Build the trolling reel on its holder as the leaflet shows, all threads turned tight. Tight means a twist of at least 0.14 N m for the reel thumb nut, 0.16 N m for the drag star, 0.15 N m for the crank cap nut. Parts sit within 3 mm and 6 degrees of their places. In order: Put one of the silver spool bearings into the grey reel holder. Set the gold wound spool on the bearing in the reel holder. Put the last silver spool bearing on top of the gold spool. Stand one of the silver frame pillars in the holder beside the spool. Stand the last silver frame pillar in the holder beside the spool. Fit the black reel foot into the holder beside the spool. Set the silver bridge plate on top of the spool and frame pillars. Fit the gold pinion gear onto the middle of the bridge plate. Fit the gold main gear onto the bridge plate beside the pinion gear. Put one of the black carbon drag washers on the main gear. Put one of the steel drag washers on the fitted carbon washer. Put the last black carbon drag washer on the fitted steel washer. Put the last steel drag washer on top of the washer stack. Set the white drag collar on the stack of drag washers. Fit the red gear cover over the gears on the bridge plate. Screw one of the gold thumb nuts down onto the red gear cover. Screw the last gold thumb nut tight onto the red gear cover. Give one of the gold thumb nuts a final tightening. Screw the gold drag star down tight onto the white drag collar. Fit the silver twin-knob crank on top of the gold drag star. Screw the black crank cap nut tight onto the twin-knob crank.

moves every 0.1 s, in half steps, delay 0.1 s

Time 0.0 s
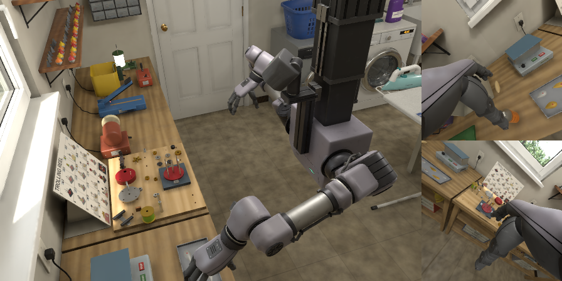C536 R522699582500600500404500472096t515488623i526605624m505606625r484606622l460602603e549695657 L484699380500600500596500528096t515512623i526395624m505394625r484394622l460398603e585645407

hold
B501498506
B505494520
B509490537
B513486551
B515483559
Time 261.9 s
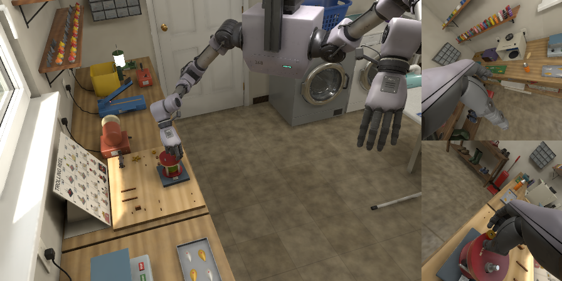C536 R442742561499600500544500410032t515523624i522569625m505570626r489540566l473538559e460688656 L585622421500600500548500588096t515512623i526395624m505394625r484394622l460398603e636567511

R500502500500502498500t500508500i500495500m500494500
R498502498500504500500t500507500i499494500m500494500
R498500500500504500500t500506500i500495500m500494500
R500500500500504500500t500505500i499494500m500494500
R500502500500504500500t500505500i499494500m500494500
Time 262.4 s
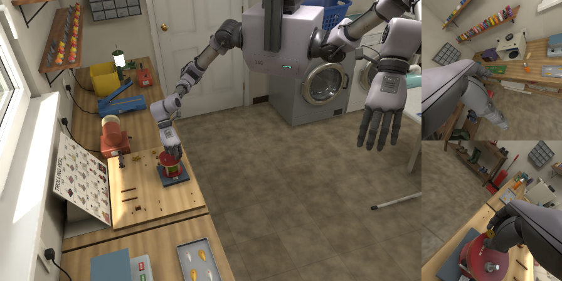C536 R441742561500600500542500409019t515529625i522564626m505563626r489540566l473538560e460688656 L585622421500600500548500588096t515512623i526395624m505394625r484394622l460398603e637567511

R502502500500506500500t500504499i500498499m500497498
R500502502500510500500t501513496i500496498m500495497r500500498l500500498
R500502502500518500500t503521492i499492496m500491495r500500497
R500502500500550500500t503522492i499490496m500489495r500500497l500500497
R500500498500576500500i499489497m500488495r500500497
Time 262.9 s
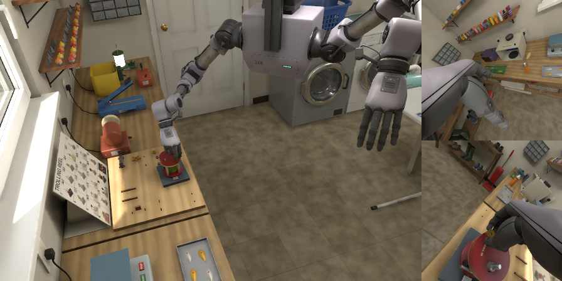C536 R441742561500600500534500406014t514532624i522561625m505561626r489540564l473538558e461688658 L585622421500600500548500588096t515512623i526395624m505394625r484394622l460398603e637567511

R500500498500556500500i499489497r500500497l500500498
Rt505521493r500500497l500500498
R498500500500504502500r500501497l500500498
hold
Rt505522492r500501498l500501498
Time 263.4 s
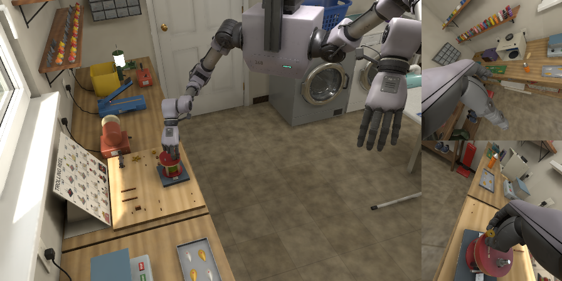C536 R441742561500600500497500400013t513532624i522560625m505561625r489540559l473538555e471693660 L585622421500600500548500588096t515512623i526395624m505394625r484394622l460398603e637567511

R498500500500506500500
R498500500500534500500r500501498l500501498
R498500500500566500500
R500500500500582500500t504518494i499491497m500491496r500501499l500501499
R498500500500578502500t505516495i499492498m500492497r500501499l500501499
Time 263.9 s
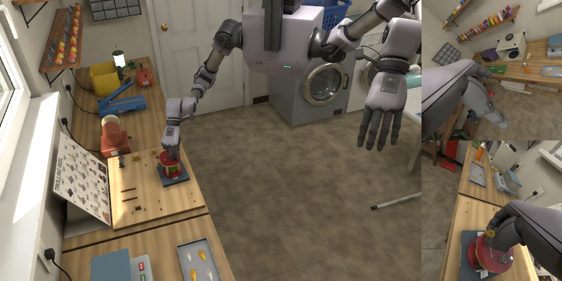C536 R441742561500600500472500404013t514532624i522561625m505560625r488542556l473539552e480698658 L585622421500600500548500588096t515512623i526395624m505394625r484394622l460398603e637567511

R498500500502550502500t506518494i499491497m500490496l500501499
Rt506521493i499490496m500489495
Rt507522492
hold
R498500500500506500500
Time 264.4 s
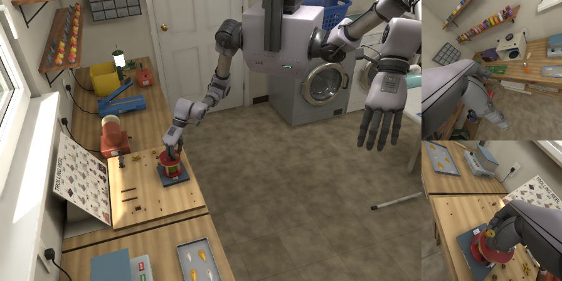C536 R441742561500600500439500421014t513532624i522560625m505561626r488543555l472540551e495707650 L585622421500600500548500588096t515512623i526395624m505394625r484394622l460398603e637567511

R498500500500534500500
R498500500500566500500
R498500500500582502500
R498500500502578502500
R498500500502548502500
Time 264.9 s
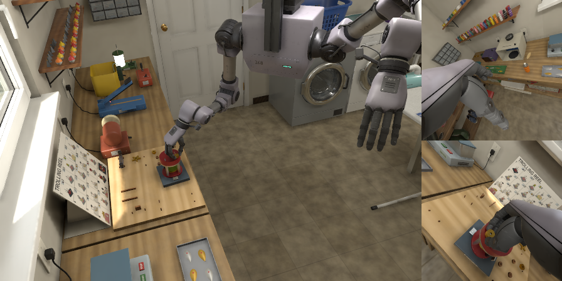C536 R441742560500600499412500452014t513532624i522561625m505561625r488543555l472540551e508711638 L585622421500600500548500588096t515512623i526395624m505394625r484394622l460398603e637567511

hold
hold
R500500500500500500500t509522492i499488496m500491496
Rt507517495i499491498m500494498
Rt502506499i500497499m500498499
Rt500499500i500500499m500500499
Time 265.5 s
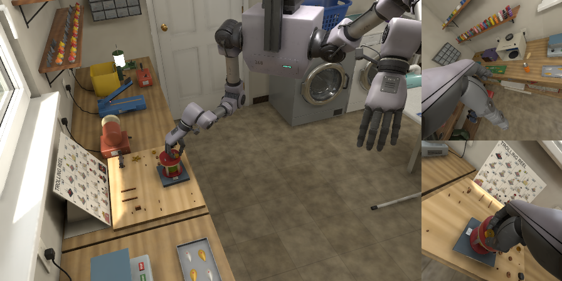C536 R441742561500600500404500472013t512532624i522562626m505560625r488543555l472540551e513712631 L585622421500600500548500588096t515512623i526395624m505394625r484394622l460398603e636567511

Ri500501500m500501500
Rt501499500
Ri500501500m500501500
Rt501498500i500503500m500503500
Rt501494500i501507500m500508500r500499503l500499502
Rt502492500i501511500m500510500r500497506l500499504
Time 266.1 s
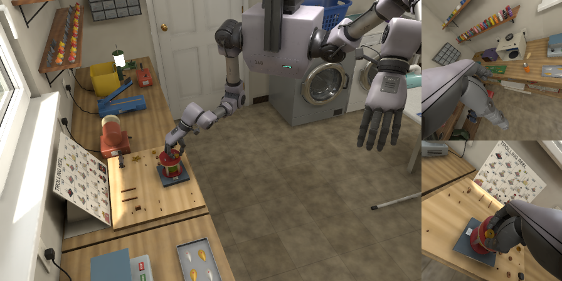C536 R441742561500600500404500472020t512529624i522565625m505563625r488543555l472540551e513712631 L585622421500600500548500588096t515512623i526395624m505394625r484394622l460398603e637567511

Rt502494500i501511500m500507500r500498507l500499505
Rm500503500r500499506l500499505
Rt501500500i500504500r500500504l500499504
R498496500i500500499r500500503l500499503
R498484500i500497500
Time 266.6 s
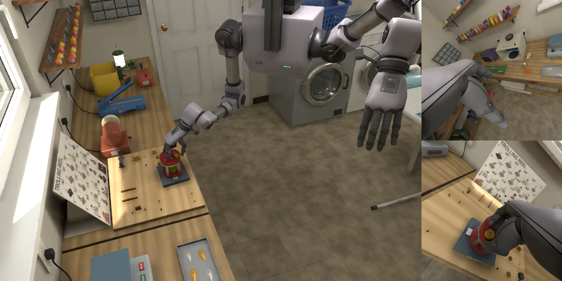C536 R441742561500600500404500472037t515522624i523577625m505571625r489540565l473538558e513712631 L585622421500600500548500588096t515512623i526395624m505394625r484394622l460398603e637567511

R495468507i500495500
R479460527
R462460549
R446472567
R439488578
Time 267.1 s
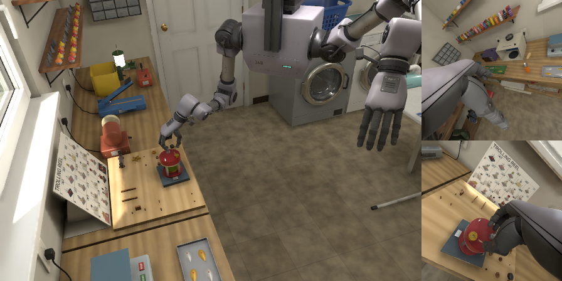C536 R435734568500600500404500472034t515522624i523572625m505571625r489540566l473538559e503711639 L585622421500600500548500588096t515512623i526395624m505394625r484394622l460398603e637567511

R437502582
R439512580
R442520571
R442526569
R444538567
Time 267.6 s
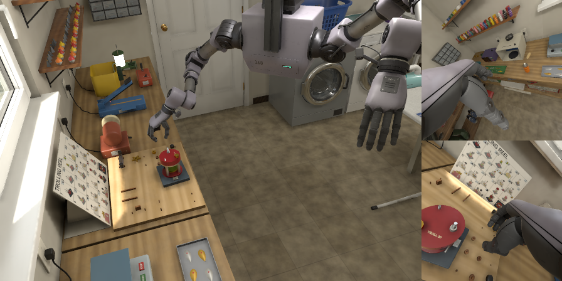C536 R419736589500600500404500472034t515522624i523572625m505571625r489540566l473538559e465678674 L585622421500600500548500588096t515512623i526395624m505394625r484394622l460398603e637567511

R446550567
R451562562
R453576558
R465584545
R479584529
